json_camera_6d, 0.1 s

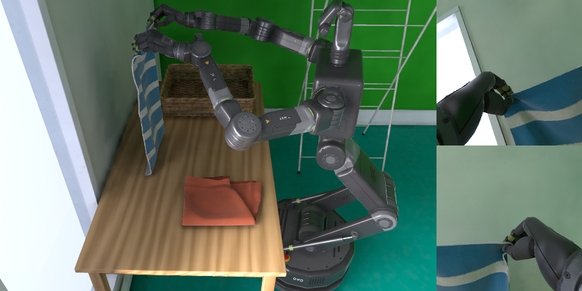R -265 -475 1454, -83 56 -5, -55 -83 -10, 0, tips 16 38 125, 22 50 126, 2 47 124, -13 47 122, -27 49 110. L -270 -334 1274, -84 22 50, 51 64 57, 0, tips 15 -47 120, 20 -62 126, 4 -59 126, -12 -52 122, -28 -54 109. Base. Camera 1080, 0 -78 -62
{"right": {"position": [-0.265, -0.475, 1.454], "rotation": [0.098, 0.059, -0.993, -0.553, -0.827, -0.104], "gripper": 0.000, "thumb": [0.016, 0.038, 0.125], "index": [0.022, 0.050, 0.126], "middle": [0.002, 0.047, 0.124], "ring": [-0.013, 0.047, 0.122], "little": [-0.027, 0.049, 0.110]}, "left": {"position": [-0.270, -0.334, 1.274], "rotation": [0.194, -0.738, 0.647, 0.514, 0.638, 0.574], "gripper": 0.000, "thumb": [0.015, -0.047, 0.120], "index": [0.020, -0.062, 0.126], "middle": [0.004, -0.059, 0.126], "ring": [-0.012, -0.052, 0.122], "little": [-0.028, -0.054, 0.109]}, "base": [0.000, 0.000, 0.000]}

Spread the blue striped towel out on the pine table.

{"right": {"position": [-0.254, -0.470, 1.458], "rotation": [0.095, 0.058, -0.994, -0.570, -0.816, -0.102], "gripper": 0.000, "thumb": [0.019, 0.073, 0.107], "index": [0.019, 0.029, 0.115], "middle": [0.005, 0.040, 0.120], "ring": [-0.013, 0.047, 0.122], "little": [-0.027, 0.049, 0.110]}, "left": {"position": [-0.260, -0.330, 1.278], "rotation": [0.191, -0.740, 0.644, 0.530, 0.630, 0.567], "gripper": 0.000, "thumb": [0.019, -0.067, 0.110], "index": [0.020, -0.042, 0.119], "middle": [0.005, -0.049, 0.121], "ring": [-0.012, -0.052, 0.122], "little": [-0.028, -0.054, 0.109]}, "base": [0.000, 0.000, 0.000]}
